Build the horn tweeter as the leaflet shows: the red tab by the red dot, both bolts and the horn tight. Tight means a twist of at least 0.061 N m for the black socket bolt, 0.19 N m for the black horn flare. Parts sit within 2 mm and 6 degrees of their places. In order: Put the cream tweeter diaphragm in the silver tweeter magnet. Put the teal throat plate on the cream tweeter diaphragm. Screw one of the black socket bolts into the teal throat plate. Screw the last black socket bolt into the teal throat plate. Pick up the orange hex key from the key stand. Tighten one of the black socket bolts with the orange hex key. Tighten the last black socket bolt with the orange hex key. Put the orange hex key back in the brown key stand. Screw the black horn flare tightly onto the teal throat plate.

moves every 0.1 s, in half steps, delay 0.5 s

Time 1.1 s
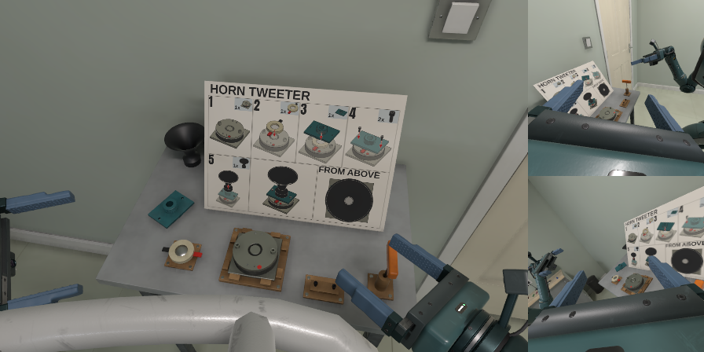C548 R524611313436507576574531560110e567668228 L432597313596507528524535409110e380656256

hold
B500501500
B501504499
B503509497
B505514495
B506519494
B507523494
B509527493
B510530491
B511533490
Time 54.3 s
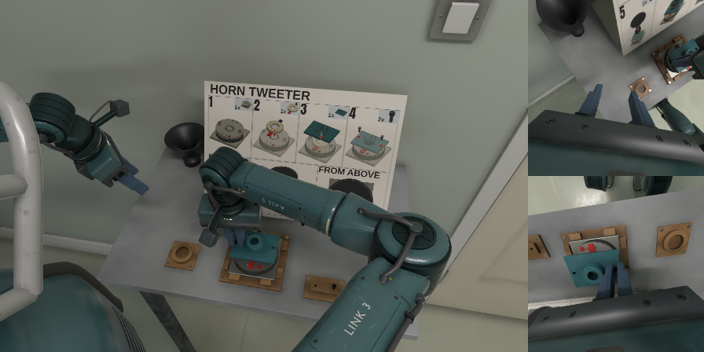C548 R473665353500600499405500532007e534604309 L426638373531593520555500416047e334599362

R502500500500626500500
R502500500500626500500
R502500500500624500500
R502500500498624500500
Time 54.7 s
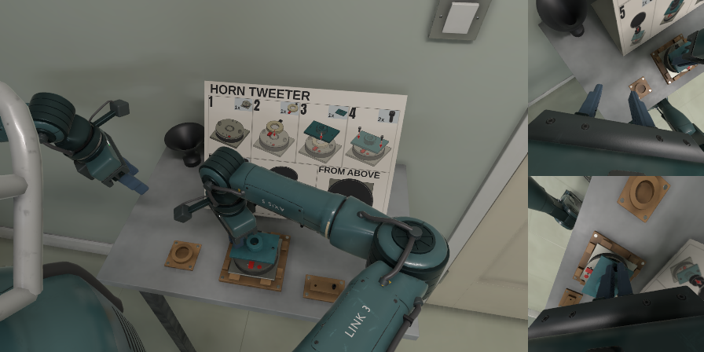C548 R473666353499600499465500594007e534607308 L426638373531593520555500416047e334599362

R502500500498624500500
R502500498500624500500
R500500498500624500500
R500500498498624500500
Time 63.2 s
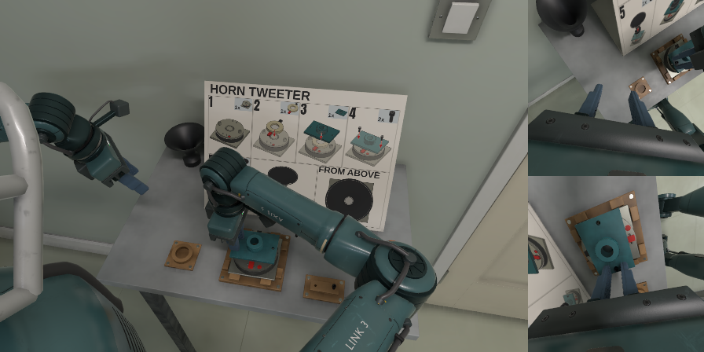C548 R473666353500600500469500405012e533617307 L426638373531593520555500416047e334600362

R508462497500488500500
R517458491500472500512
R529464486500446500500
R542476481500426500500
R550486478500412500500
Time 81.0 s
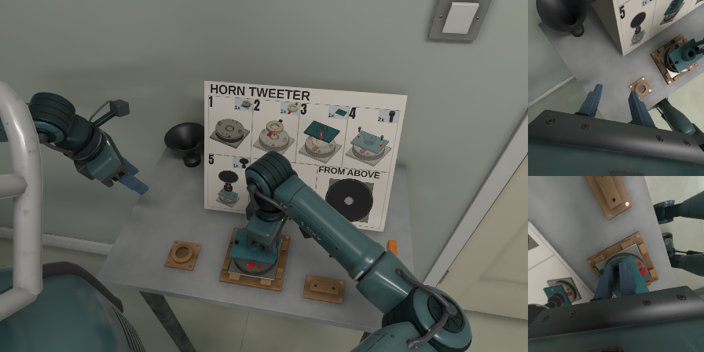C548 R492665349500600500454500411012e541624294 L426638373531593520555500416047e334599362

R500500500500382500500
R500500500500376502500
R500500500500374502500
R500500500500374500500
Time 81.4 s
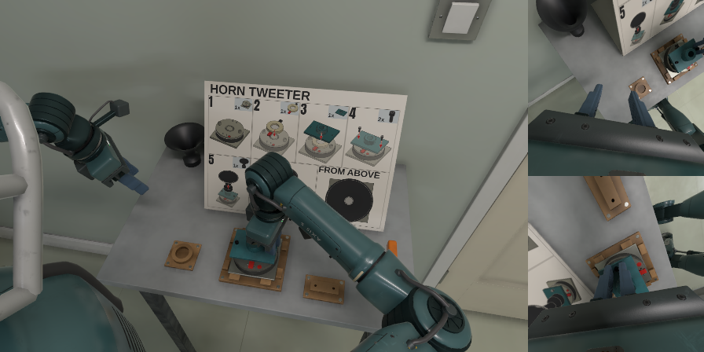C548 R492666349500600499460499408012e541624294 L426638373531593520555500416047e334599362

R498500500500376500500
R498498500500374500500
R500500500500376502500
R500500500500376502500
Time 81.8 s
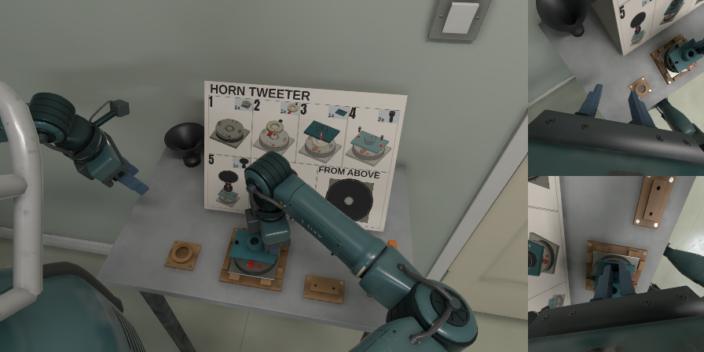C548 R492666349500600499542499409012e542620294 L426638373531593520555500416047e334599362

R500500500500378500500
R500500500502374500500
R500500500500376500500
R502500500500376500500
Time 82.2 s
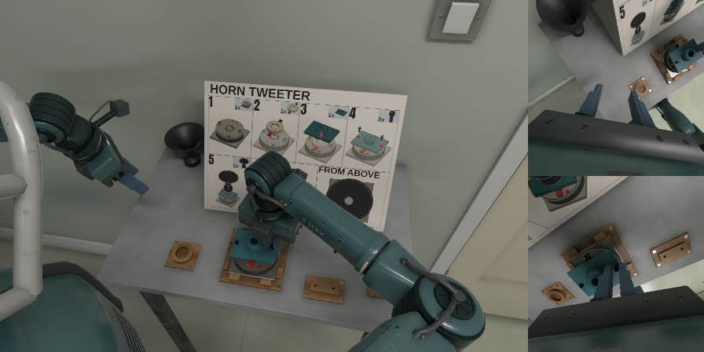C548 R492666349500600499597500476012e543617295 L426638373531593520555500416047e334599362

R500500500500376502500
R500500500500376502500
R500498500500374500500
R500500500500374500500
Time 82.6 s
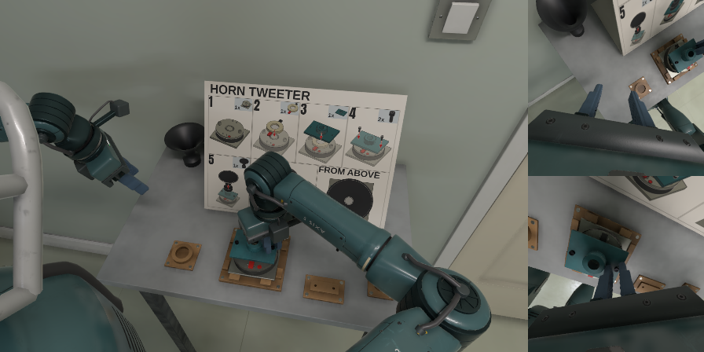C548 R492666349500600499579500561012e544614295 L426638373531593520555500416047e334599362

R500500500500376500500
R500500500500376500500
R500500500500376500500
R500500500500376500500
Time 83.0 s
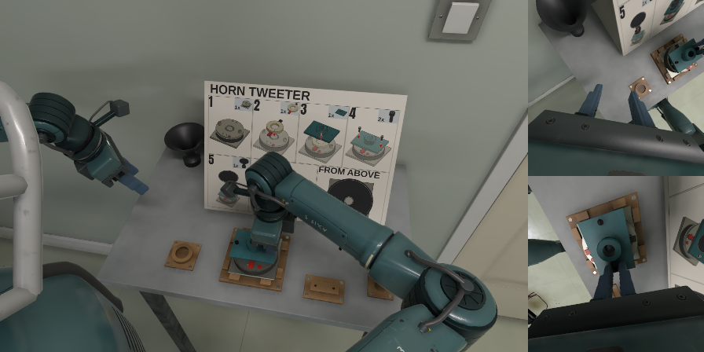C548 R492666349499600499502501600012e544612295 L426638373531593520555500416047e334599362

R500500500500376500500
R500500500500376500500
R500500500500376500500
R500500500500382500488
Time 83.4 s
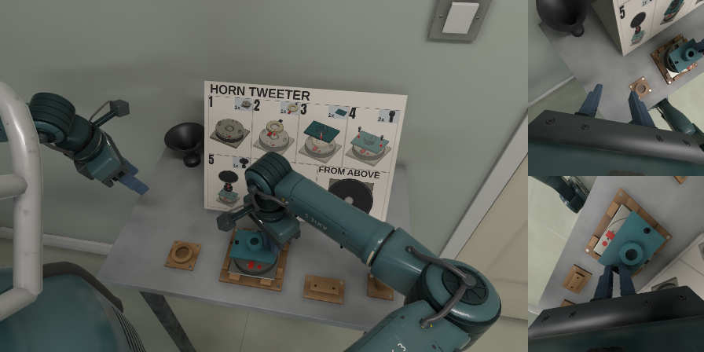C548 R492666349500600499423500564012e545609296 L426638373531593520555500416047e334599362

R500500500500424500500
R500500500500470500500
hold
hold
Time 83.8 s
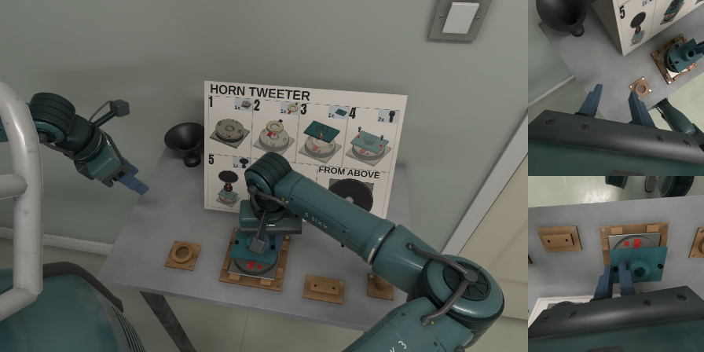C548 R492666349500600500402500481012e545608296 L426638373531593520555500416047e334599362

hold
R500500500500550500500
R500500500500600500500e500502500
R500500500500624500500
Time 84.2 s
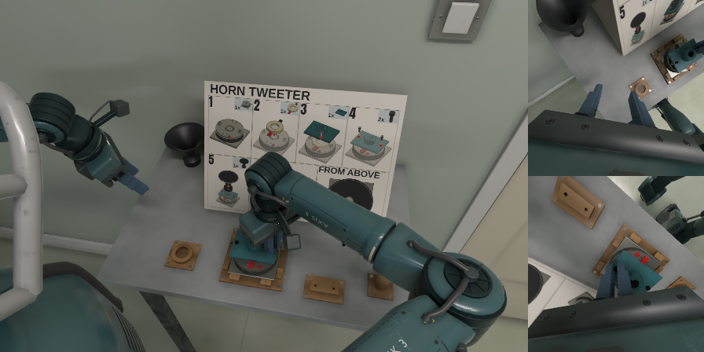C548 R492666349500600500420499440007e545607296 L426638373531593520555500416047e334599362

R500500500500624500500
R500500500500624500500
R500500500500622500500
R498500500500624500500
R498500500500624500500
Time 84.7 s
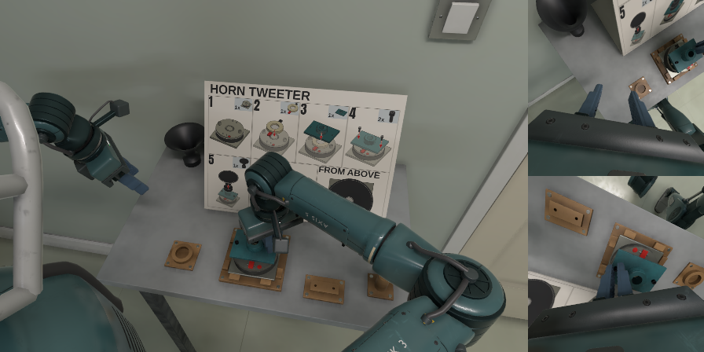C548 R492666349500600500402500481007e545608296 L426638373531593520555500416047e334600362

R498500500500624500500
R498500500500624500500
R498500500500624500500e500506498
R498500500502622500500
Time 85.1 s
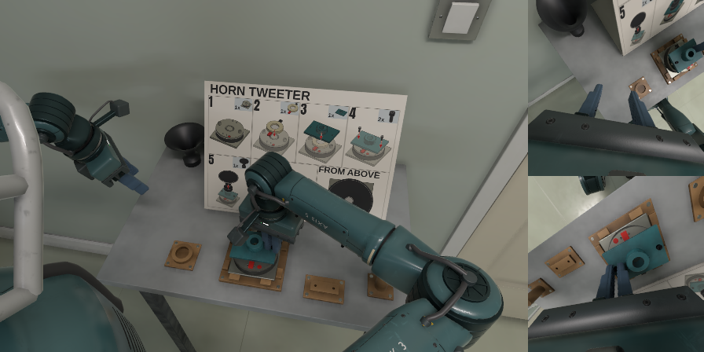C548 R492666349500600499424500565007e545610296 L426638373531593520555500416047e334599362

R498500502502624500500
R498500502500624500500
R498500502500626500500
R500500502502626500500
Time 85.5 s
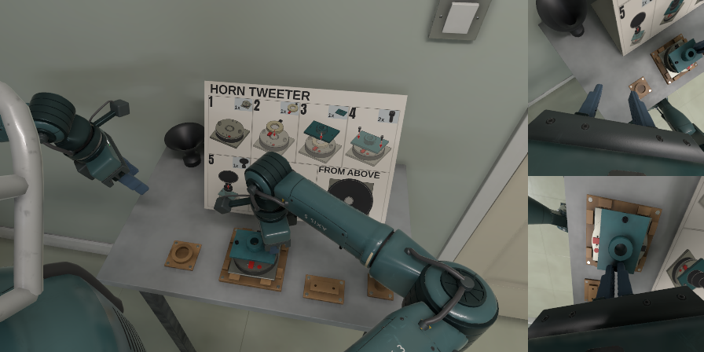C548 R492666349500600499503501600007e544612296 L426638373531593520555500416047e334599362

R500500502502626500500
R500500502502624500500
R500500502500624500500
R500500502500626500500
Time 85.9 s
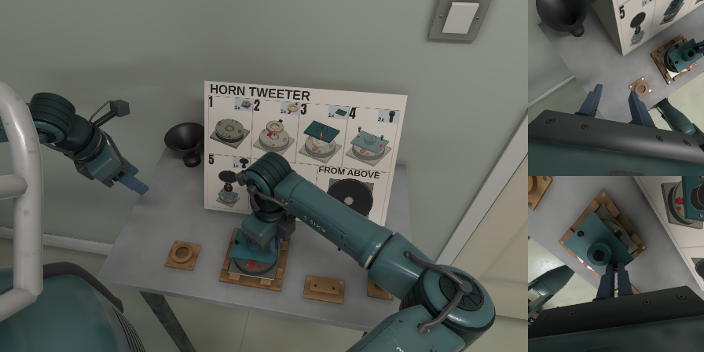C548 R492666349500600498579501561007e544614295 L426638373531593520555500416047e334599362

R500500502500624500500
R500500502500626498500e496512500
R500500502500624498500
R500500502500624498500
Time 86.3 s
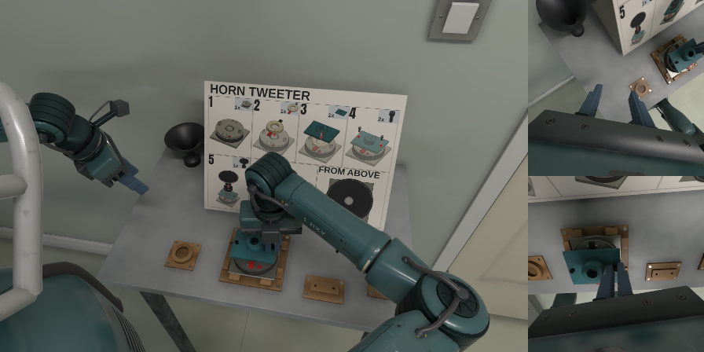C548 R492666349500600499597500475007e543618295 L426638373531593520555500416047e334599362

R502500502502624500500
R502498502502616500514
R502498502500576500505
hold
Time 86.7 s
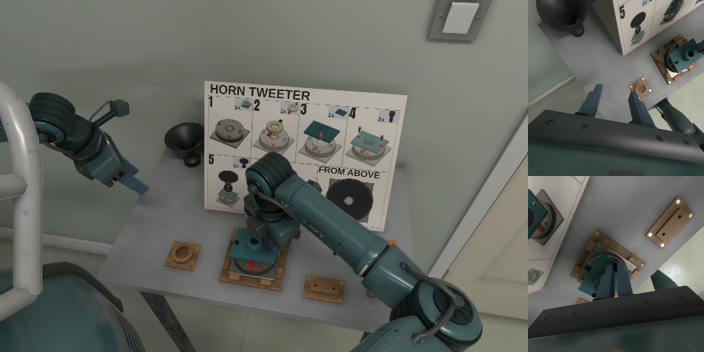C548 R492666349500600499541499409007e542621294 L426638373531593520555500416047e334599362

hold
R500502498500492500500
R500502498500450500500
R500500500500404500500
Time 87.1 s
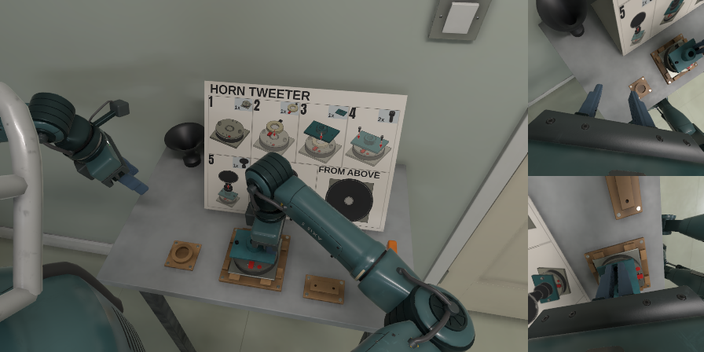C548 R492666349499600499460499408017e541624294 L426638373531593520555500416047e334599362

R500498500500382500500
R500500500500376500500
R500500500500376500500
R500500500500376500500
